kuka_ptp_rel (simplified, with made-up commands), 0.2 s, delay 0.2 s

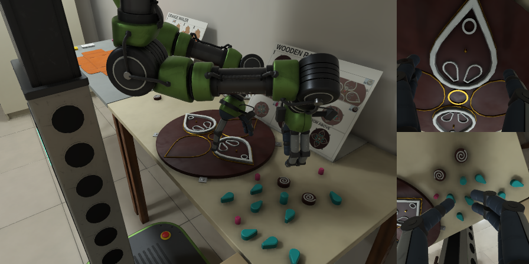R joints 46 -16 110 40 -102 80, 310 -359 157, 0 0 -100, -51 -86 0, 25, tips 0 -22 145, 12 20 146, -12 21 147. L joints -43 16 56 28 -101 43, 343 -99 57, 1 -2 -100, -100 -4 -1, 126, tips 0 74 145, 12 -73 147, -12 -73 146. Torso joints 808. Base. Camera -180 -726 598, 45 72 -53, 83 -56 -5

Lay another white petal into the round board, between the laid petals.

R: PTP_REL {A1 -0.03, A2 0.08, A3 -0.10, A4 0.00, A5 0.01, A6 0.03}
L: PTP_REL {A1 7.10, A2 -2.60, A3 6.65, A4 3.36, A5 2.26, A6 10.84}
